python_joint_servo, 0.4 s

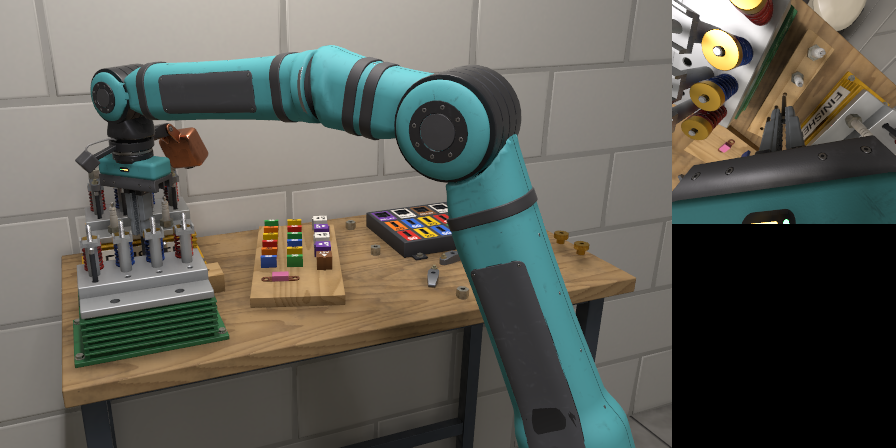R joints -29 18 78 0 84 82, 746 377 130, 0 0 -100, 80 60 0, 6. Base. Camera -335 613 531, 82 -46 -35, -49 -87 0
arm.servo_j([-0.504, 0.319, 1.356, -0.001, 1.467, 1.426])
arm.gripper.move(0.006)
base.move(0.000, 0.000, 0.000)

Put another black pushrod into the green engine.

arm.servo_j([-0.574, 0.265, 1.216, -0.005, 1.661, 1.136])
arm.gripper.move(0.000)
